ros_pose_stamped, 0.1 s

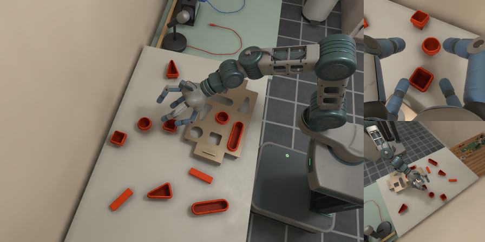R 753 138 130, 66 43 -62, 1 -83 -56, 87, tips 0 -53 158, 52 0 158, 0 53 158, -53 0 157. Base. Camera 584 534 961, 13 -41 -91, -95 -32 1
pose: {position: {x: 0.7527, y: 0.1384, z: 0.1303}, orientation: {x: -0.895, y: 0.099, z: -0.337, w: 0.277}}
gripper: {position: 0.0866}
thumb: {thumb_x: 0.0000, thumb_y: -0.0528, thumb_z: 0.1577}
index: {index_x: 0.0521, index_y: 0.0000, index_z: 0.1577}
middle: {middle_x: 0.0000, middle_y: 0.0527, middle_z: 0.1576}
ring: {ring_x: -0.0527, ring_y: 0.0000, ring_z: 0.1573}
base: {forward: 0.0000, left: 0.0000, turn_left: 0.000}

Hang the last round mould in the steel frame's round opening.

pose: {position: {x: 0.8010, y: 0.1555, z: 0.1285}, orientation: {x: -0.884, y: 0.159, z: -0.358, w: 0.254}}
gripper: {position: 0.0864}
thumb: {thumb_x: 0.0000, thumb_y: -0.0530, thumb_z: 0.1577}
index: {index_x: 0.0523, index_y: 0.0000, index_z: 0.1577}
middle: {middle_x: 0.0000, middle_y: 0.0525, middle_z: 0.1575}
ring: {ring_x: -0.0531, ring_y: 0.0000, ring_z: 0.1576}
